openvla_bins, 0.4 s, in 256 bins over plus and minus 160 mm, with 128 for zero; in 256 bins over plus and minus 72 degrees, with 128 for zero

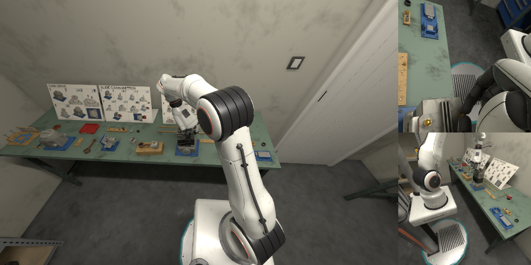R -68 -10 801, -15 53 83, 75 61 -25, 0, tips 23 54 155, 27 78 156, 9 64 90, -14 59 80, -31 59 73. Base. Head 3 49. Camera 1634, 0 -65 -76

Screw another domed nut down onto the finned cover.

127 127 130 128 174 182 0 128 128 128 128 128 128 128 128 128 128 128 128 128 128 128 128 128 128 128 128
